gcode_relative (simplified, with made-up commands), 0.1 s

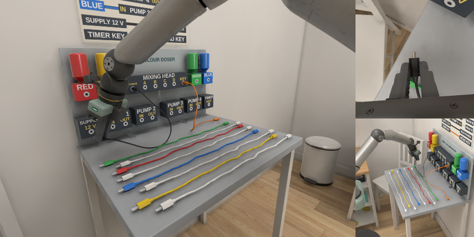R 689 287 87, 35 23 -91, 55 -84 -1, 13. Camera 127 422 287, 77 -58 -28, -61 -79 -4

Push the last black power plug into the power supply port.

G91 G1 X4.3 Y0.1 Z-0.8 A0.0 B-0.4 C-3.5 S0.5
